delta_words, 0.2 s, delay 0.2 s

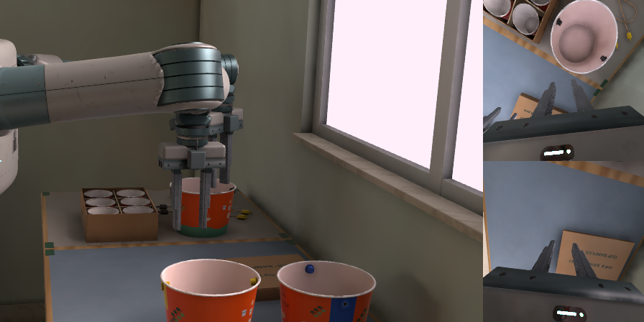R -86 439 1451, 1 100 -1, 94 0 33, 43. L -36 399 1670, 2 100 1, 58 -2 81, 40. Base. Camera 557, 1 21 98, 100 -5 0

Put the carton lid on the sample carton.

R left 21 down 18 near 39 cw 43 open 15 L right 88 down 30 near 80 ccw 21 tipright 6 open 14 B500500500
